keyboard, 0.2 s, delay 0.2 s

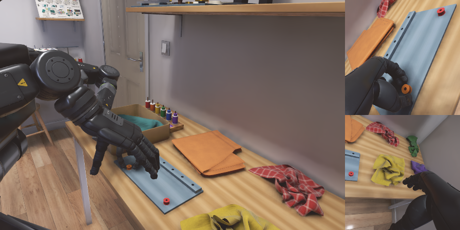R -91 289 405, 0 100 0, 99 0 13, 96, tips 15 -12 123, 21 106 124, 4 106 125, -13 107 122, -28 104 102. L -152 534 770, 0 100 0, -100 0 -5, 26, tips 15 -27 125, 23 -67 125, 7 -67 125, -10 -40 66, -21 -39 60. Base. Camera 559, 1 38 92, 100 -3 0

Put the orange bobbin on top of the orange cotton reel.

L> x14 thumb 0 -2 0 index 0 3 0 middle 0 4 0
